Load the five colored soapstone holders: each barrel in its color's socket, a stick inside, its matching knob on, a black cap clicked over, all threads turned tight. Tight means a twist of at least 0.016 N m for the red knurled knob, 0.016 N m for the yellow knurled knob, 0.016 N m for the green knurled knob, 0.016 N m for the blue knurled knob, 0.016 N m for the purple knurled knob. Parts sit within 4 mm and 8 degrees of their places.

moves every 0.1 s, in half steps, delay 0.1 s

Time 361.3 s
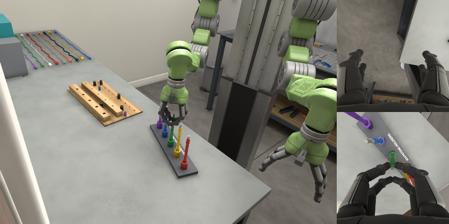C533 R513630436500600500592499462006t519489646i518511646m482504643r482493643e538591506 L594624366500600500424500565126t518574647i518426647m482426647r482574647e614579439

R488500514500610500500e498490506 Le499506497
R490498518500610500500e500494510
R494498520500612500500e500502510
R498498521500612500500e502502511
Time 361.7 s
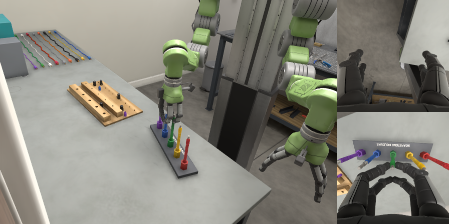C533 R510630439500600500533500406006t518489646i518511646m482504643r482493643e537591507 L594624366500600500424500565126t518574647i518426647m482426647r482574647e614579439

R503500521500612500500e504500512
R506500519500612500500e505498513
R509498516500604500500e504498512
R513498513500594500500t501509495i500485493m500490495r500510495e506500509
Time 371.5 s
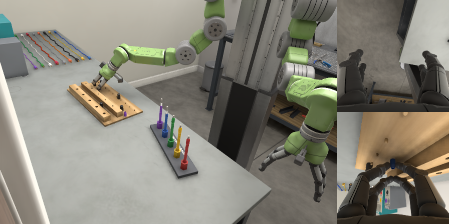C533 R416657550441579515476500403008t518489647i518512647m482507646r482495646e529597532 L594623366500600500424500565126t518574647i518426647m482426647r482574647e613580438

Rt500499500i500501500m500501500r500499500
Rt500498500i500501500m500502500r500499500
Rt500498499i500502499m500502499r500498499
Rt500497500i500502500m500503500r500497500
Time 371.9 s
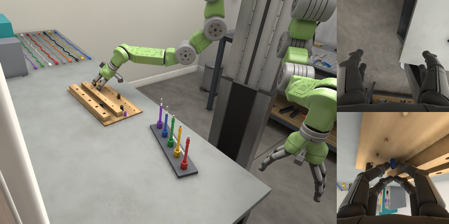C533 R416657550441579515476500403011t518487647i518514648m482508646r482494647e529597532 L594623366500600500424500565126t518574647i518426647m482426647r482574647e613580438

Rt500494500i500506499m500508500r500490500
Rt500496500i500504500m500508501r500490501
Ri500502499
hold
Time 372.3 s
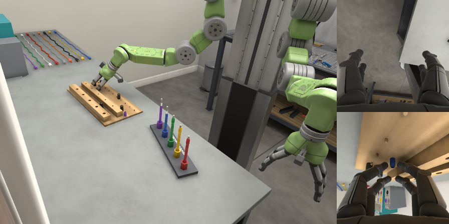C533 R416657550441579515476500403020t518482647i518518647m482514646r482486646e529597532 L594623366500600500424500565126t518574647i518426647m482426647r482574647e613580438

Rm500502500r500498500
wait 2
R499498502
Rt500505500i500496500m500495500r500505500
hold
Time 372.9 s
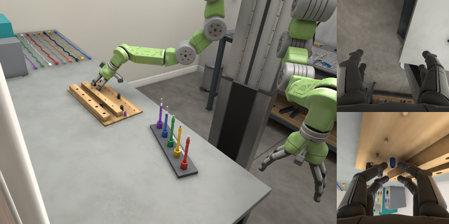C533 R416657550441579515476500403020t518482647i518518646m482518647r482482647e529597532 L594623366500600500424500565126t518574647i518426647m482426647r482574647e613580438

Rt500505500i500496500m500495500r500505500
Rt500505500i500496500m500495500r500505500
Rt500505500i500496500m500495500r500505500
Rt500505500i500496500m500495500r500505500
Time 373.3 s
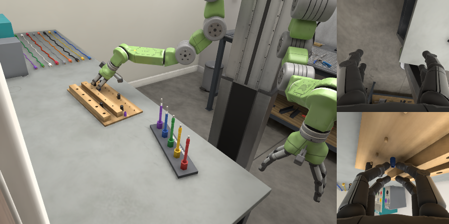C533 R415657550441579515476500403011t518487647i518514646m482513647r482487647e529597532 L594623366500600500424500565126t518574647i518426647m482426647r482574647e613580438

Rt500500499i500501500m500495500r500506500
Rm500495500r500505500
Rt500505498i500494498m500496498r500504498
Rt500509498i500489496m500492496r500507496
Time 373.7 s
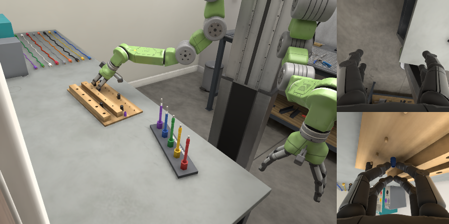C533 R415657550441579515476500403010t518488647i518514647m482508647r482493647e529597532 L594623366500600500424500565126t518574647i518426647m482426647r482574647e613580438

Rt500509497i500487496m500491495r500509495
Rr500508496
hold
Ri500489496
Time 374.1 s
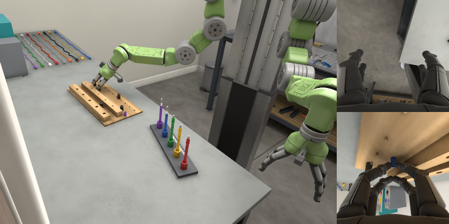C533 R415657550440579515476500403006t518491647i518513647m482506646r482494646e529597532 L594623366500600500424500565126t518574647i518426647m482426647r482574647e613580438

Ri500491496m500494497r500506497
Rt500504499i500494498m500497499r500503499
Rm500498499
Ri500494498
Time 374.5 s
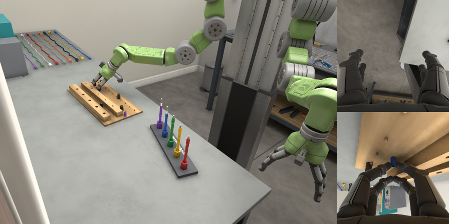C533 R415657550441579515476500403006t518491647i518513647m482506646r482494646e529597532 L594624366500600500424500565126t518574647i518426647m482426647r482574647e613580438

Rt500505498m500497498r500504498
R501494503t500506497i500492497m500495497r500505497
R501482503t500507497i500491497m500494497r500506497
R499466494
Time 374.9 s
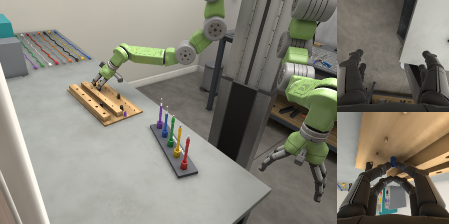C533 R416656550441579515476500403006t518490647i518513647m482507646r482494646e529597532 L594624366500600500424500565126t518574647i518426647m482426647r482574647e613580438

R502452479500498500500
R503448461502496501500
R504454442500494500500i500490496r500506497
R502460426500494500500m500493497r500507497
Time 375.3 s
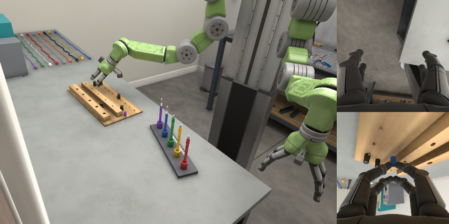C533 R415648546440579514477500403006t518491647i518513647m482506645r482494646e530596531 L594623366500600500424500565126t518574647i518426647m482426647r482574647e613580438

R501466413499492502500t500507497
R502472405499492502500i500489496m500492497r500508497
R503474400500492500500
R504476396498490499500
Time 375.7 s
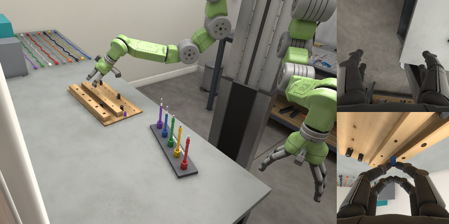C533 R416640527439578511483500402005t518491647i518513647m482506645r482494645e531594529 L594624366500600500424500565126t518574647i518426647m482426647r482574647e613580438

R506474392498490499500
R509474395500490500500
R517474398500490500500
R529472401498490499500
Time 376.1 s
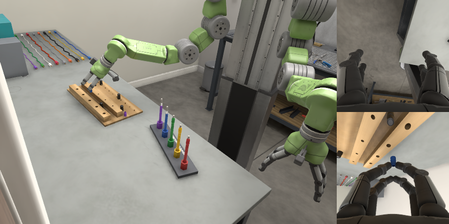C533 R417635503439579507489501401005t518491647i518512647m482506646r482494646e528593524 L594623366500600500424500565126t518574647i518426647m482426647r482574647e613580438

R541470405497490501500
R555472412497488501500
R567470420500488500500
R577470429500490500500
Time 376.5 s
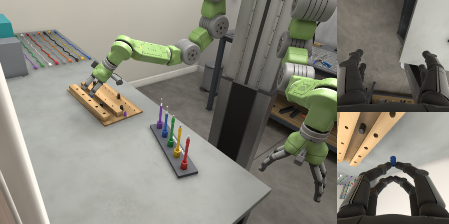C533 R423630484438579503496500400005t518491647i518512647m482506646r482494646e529592520 L594624366500600500424500565126t518574647i518426647m482426647r482574647e613580438

R587474441498490499500
R593476452498490499500
R598476463500490500500
R601478472501490498500
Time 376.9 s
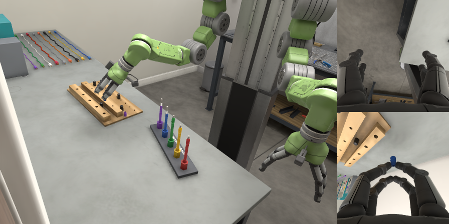C533 R444623467438579497505500400005t518491647i518512647m482506646r482494646e537592521 L594624366500600500424500565126t518574647i518426647m482426647r482574647e613580438

R607478479499492497500
R606480483498492499500
R607482486500492500500
R607482486501494498500
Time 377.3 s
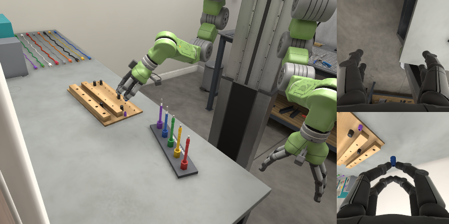C533 R467618461439579493511500401005t518491647i518512647m482506646r482494646e545591528 L594624366500600500424500565126t518574647i518426647m482426647r482574647e613580438

R604482486501494498500
R599484486500492500500
R594488487500492500500
R583492489499494497500
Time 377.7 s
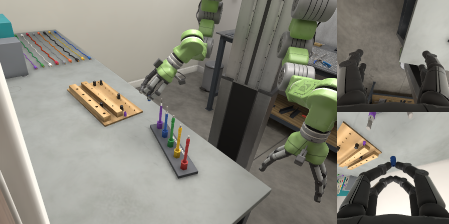C533 R490614458439578490517500401005t518491647i518512647m482506646r482494646e547589535 L594624366500600500424500565126t518574647i518426647m482426647r482574647e613580438

R568500493499496497500
R549506495
R526512498501498498500
R509512501
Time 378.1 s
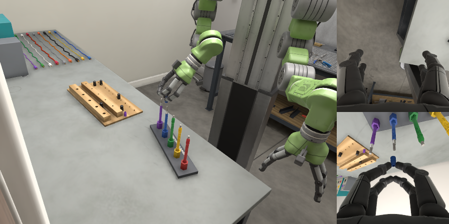C533 R505614455439578487520500402005t518491647i518512647m482506646r482494646e546588536 L594624366500600500424500565126t518574647i518426647m482426647r482574647e613580438

hold
R501502503
R501500503
hold
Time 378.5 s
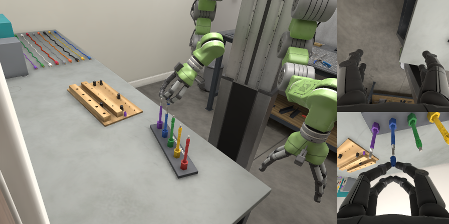C533 R506615455440579487520500402005t518491647i518512647m482506646r482494646e546589537 L594624366500600500424500565126t518574647i518426647m482426647r482574647e613580438

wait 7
R499502504
R498504503
R499508502
R500508500
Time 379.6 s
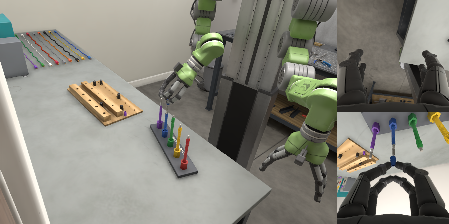C533 R506616455440579487521500402005t518491647i518512647m482506646r482494646e546589537 L594624366500600500424500565126t518574647i518426647m482426647r482574647e613580438

R500508500
R499510502
R501510503
R501510503
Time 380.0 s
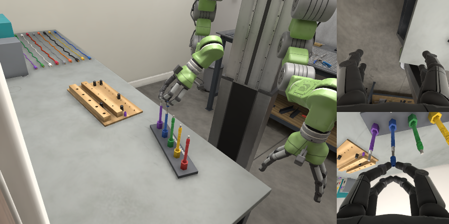C533 R506618455440579487520500402005t518491647i518512647m482506646r482494646e546590537 L594624366500600500424500565126t518574647i518426647m482426647r482574647e613580438

R501508503t500508496i500490496
R501508503
R501510503
R501510503
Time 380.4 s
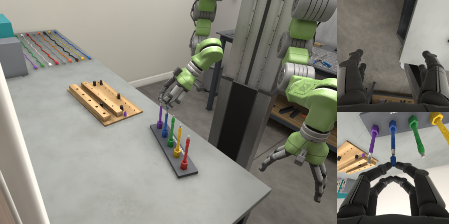C533 R506620455440579488520500402005t518491646i518512647m482506646r482494646e546590537 L594624366500600500424500565126t518574647i518426647m482426647r482574647e613580438

R501510503
R502510501
R501510503
R501512503t500506498i500491497m500493497r500506497
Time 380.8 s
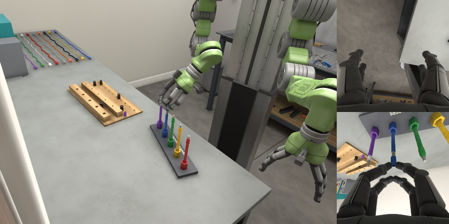C533 R506622455440579487520500402005t518492646i518513647m482506646r482494646e546591538 L594624366500600500424500565126t518574647i518426647m482426647r482574647e613580438

R501498503i500490496m500492496r500507496
hold
Rt500507497i500489496m500492497
hold
